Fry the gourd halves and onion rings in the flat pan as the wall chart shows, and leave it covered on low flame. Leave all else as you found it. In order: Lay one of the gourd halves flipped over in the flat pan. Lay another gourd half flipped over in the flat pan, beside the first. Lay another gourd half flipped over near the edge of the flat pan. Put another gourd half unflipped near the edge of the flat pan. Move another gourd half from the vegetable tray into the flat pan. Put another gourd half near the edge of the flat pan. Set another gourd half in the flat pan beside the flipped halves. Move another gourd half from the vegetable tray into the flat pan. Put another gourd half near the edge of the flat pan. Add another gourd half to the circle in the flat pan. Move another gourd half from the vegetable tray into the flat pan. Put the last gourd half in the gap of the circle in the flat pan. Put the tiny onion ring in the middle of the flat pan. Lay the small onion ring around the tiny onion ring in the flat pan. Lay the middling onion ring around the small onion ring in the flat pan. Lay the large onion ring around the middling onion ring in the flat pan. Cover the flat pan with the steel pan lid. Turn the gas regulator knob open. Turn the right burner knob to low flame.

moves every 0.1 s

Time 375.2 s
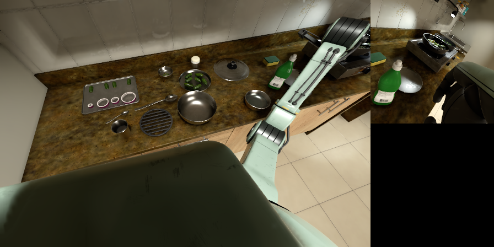C558 R634600382506598517585486551016t522532629i523581630m508552589r487548579e570610306 E576558

B449500496
B451500496
B452500496
B455500496
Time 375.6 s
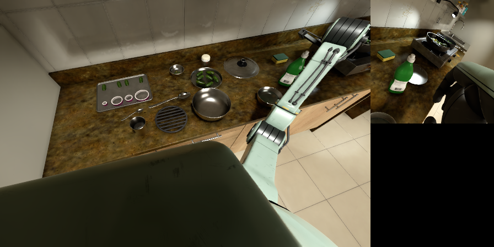C558 R634601382506598517585486551016t522532629i523581630m508552589r487548579e570610306 E576558

B457500496
B459500497
B462500497
B465500497
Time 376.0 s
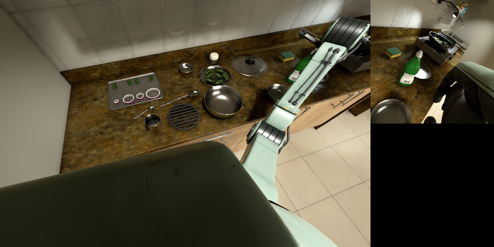C557 R634600382506598517585486551016t522532629i523581630m508552589r487548579e570610306 E576558

B467500497
B470500498
B473500498
B476500498
